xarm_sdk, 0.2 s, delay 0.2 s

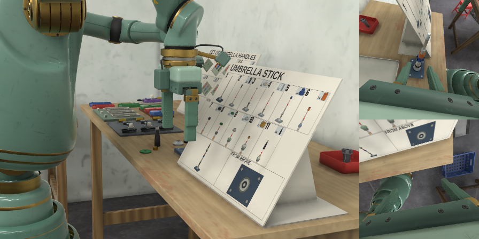R 291 -407 161, 0 0 -100, 0 -100 0, 110. L 476 -18 181, -3 -68 -73, -100 9 -4, 41. Base. Camera -28 -1226 353, 36 91 -19, 93 -36 1
right.set_servo_cartesian([290.8, -406.6, 161.5, -180.0, 0.0, -0.1])
right.set_gripper_position(850)
left.set_servo_cartesian([476.2, -18.1, 181.0, -176.9, -42.9, -97.0])
left.set_gripper_position(315)
base.move(0.0, 0.0, 0.0)

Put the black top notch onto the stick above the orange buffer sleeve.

right.set_servo_cartesian([290.8, -406.6, 161.4, -180.0, 0.0, -0.1])
left.set_servo_cartesian([486.4, 20.7, 161.1, -173.9, -31.3, -111.8])
